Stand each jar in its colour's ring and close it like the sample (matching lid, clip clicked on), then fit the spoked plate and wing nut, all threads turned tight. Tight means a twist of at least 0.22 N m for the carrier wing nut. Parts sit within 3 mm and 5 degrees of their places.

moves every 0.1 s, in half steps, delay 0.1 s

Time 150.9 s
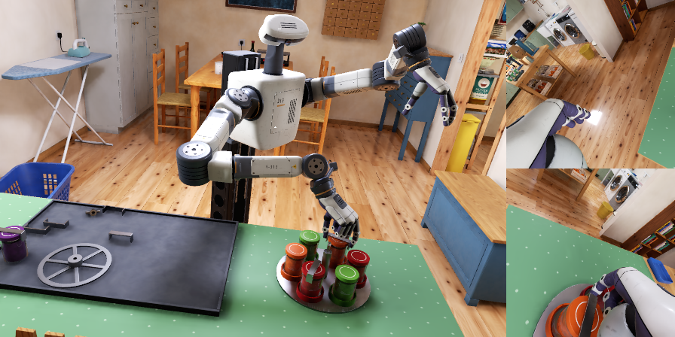C525 R578652470501600499582498442039t512510624i518583625m506545563r490543556l478542551e474609482 L634569510500600500424500565096t515512623i521394624m504394625r487393622l472396602e632558599

R499548503
hold
R498538501
R498520501
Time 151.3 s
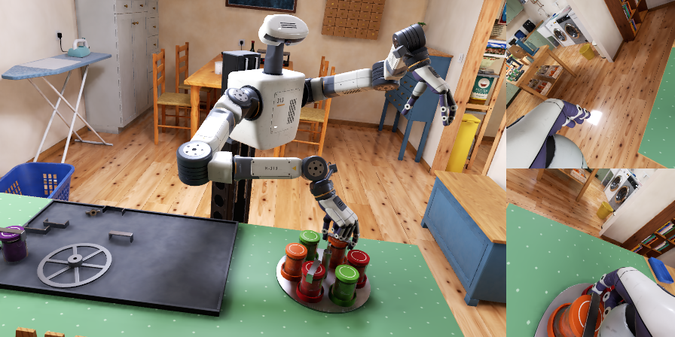C525 R578653470501600499582498442040t511509624i518583625m506545563r490543556l478542551e474609482 L634569511500600500424500565096t515512623i521394624m504394625r487393622l472396602e632558599

R498504501
R498494501
R498486501
R499480503
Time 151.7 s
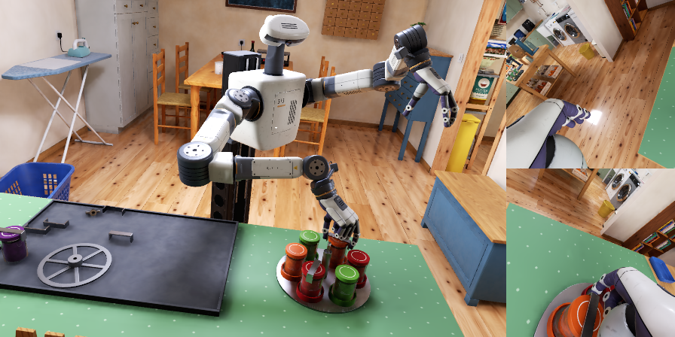C525 R578653470500600500582500442040t512509624i518583625m506545563r490543556l478542551e474609482 L635570510500600500424500565096t515512623i521394624m504394625r487393622l472396602e632558599

R499478503
R499486503
hold
hold
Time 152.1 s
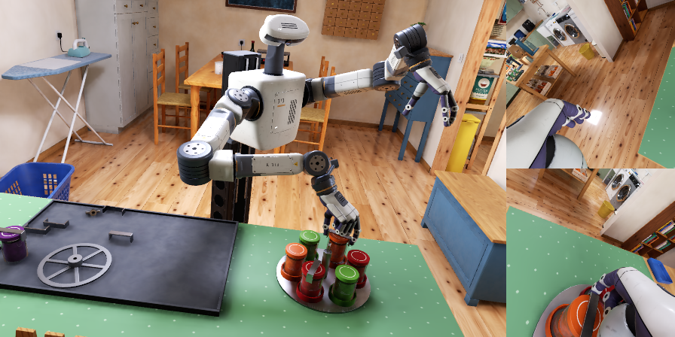C525 R578650470500600500582500442040t512509624i518583625m506545563r490543556l478542551e474608482 L634569510500600500424500565096t515512623i521394624m504394625r487393622l472396602e631558599

hold
hold
R498508501
R498516501
R498518501
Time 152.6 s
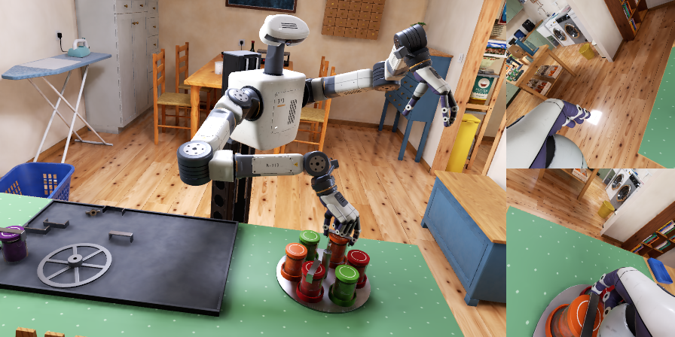C525 R578650470500600499582500442040t512510624i518583625m506545563r490543556l478542551e474608482 L634569510500600500424500565096t515512623i521394624m504394625r487393622l472396602e631558599

R498512501t503529495i500471494
R498502501t501510500i500490500
Rt500499500i500501500
R498496501t500497500i501503500
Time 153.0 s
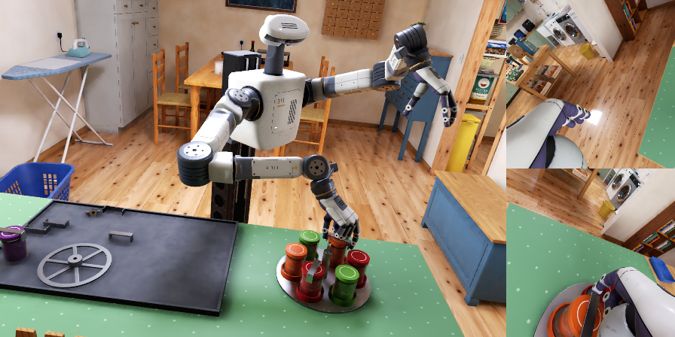C525 R578652470500600500582500442042t512508624i518585626m506545563r490543556l478542551e474609482 L634569510500600500424500565096t515512623i521394624m504394625r487393622l472396602e632558599

Rt500495500i501504500
Rt502490500i499509500m500499505r500498503l500499504
Rt502494500i497507500m500499506r500497504l500499503
Rt502498500i497501500m500500506r500498507l501498506
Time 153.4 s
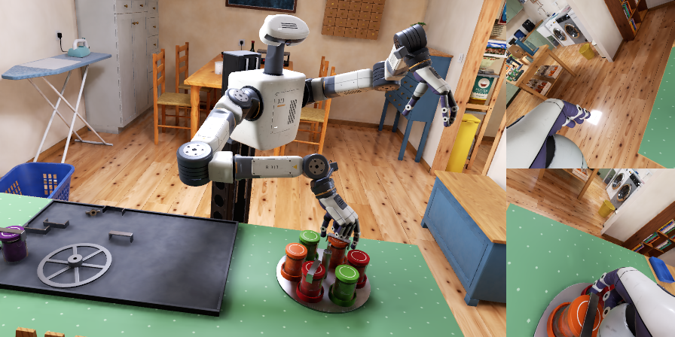C525 R578652470500600500582500442053t513501624i518593626m506544566r490542558l478541553e474608482 L634569510500600500424500565096t515512623i521394624m504394625r487393622l472396602e632558599

R500486500t501500500i498499500m500500506l500499503
R498458501t501500500m500500505r500499503l500500503
R486430502500498500500r500500502l500500502
R464414503500496500500m500500502r500500502
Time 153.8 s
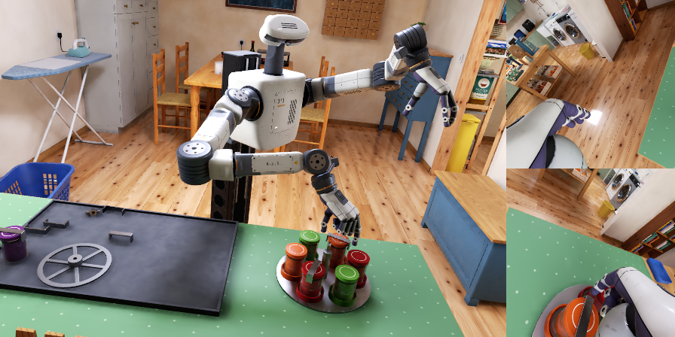C525 R577644470500600500582500443053t515500624i515593626m506544573r490540564l478540558e474606482 L634570510500600500424500565096t515512623i521394624m504394625r487393622l472396602e632558599

R435428503500494500500r500500502
R408458504500490500500l501500501
R389488506500488500500
R382506506502488499500
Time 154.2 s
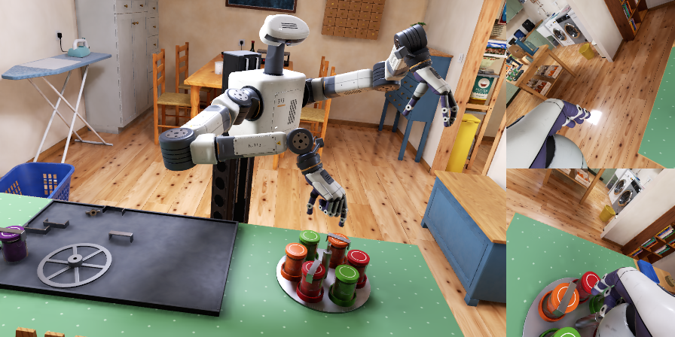C525 R560634471500600499585500448053t515500624i515593626m506544574r490540566l479540559e456597487 L634570510500600500424500565096t515512623i521394624m504394625r487393622l472396602e632558599

R384514506502490499500
R384518506501490502500
R385518507501488502500e412426587
R384518506500488500500e423430593
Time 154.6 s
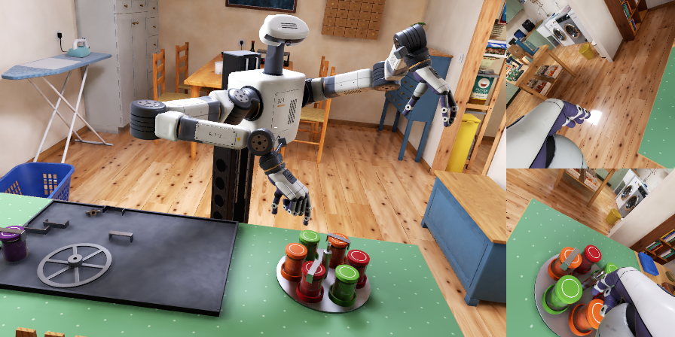C525 R539637472500600500589500454053t515500624i515593626m506544574r490540566l479540559e439585499 L634569510500600500424500565096t515512623i521394624m504394625r487393622l472396602e632558599

R384516506502488499500e436442592
R386516505502488499500
R383518504500488500500
R386518505500488500500
